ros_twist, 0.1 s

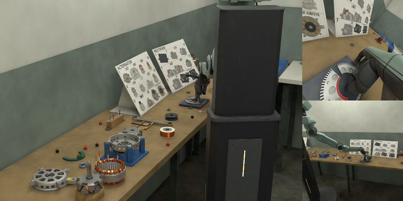R 854 -3 12, 0 10 -100, 98 -17 -1, 26, tips 23 25 129, 23 85 130, 8 54 75, -14 51 67. Base. Camera -1744 479 884, 95 -8 -32, -8 -100 0

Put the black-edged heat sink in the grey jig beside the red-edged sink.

twist: {linear: {x: 0.000, y: 0.000, z: 0.000}, angular: {x: 0.00, y: 0.00, z: 0.00}}
gripper: {position: 0.028}
thumb: {thumb_x: 0.000, thumb_y: 0.000, thumb_z: 0.000}
index: {index_x: 0.005, index_y: 0.011, index_z: -0.005}
middle: {middle_x: 0.000, middle_y: 0.000, middle_z: 0.000}
ring: {ring_x: 0.000, ring_y: 0.000, ring_z: 0.000}
cmd_vel: {linear: {x: 0.000, y: 0.000}, angular: {z: 0.00}}
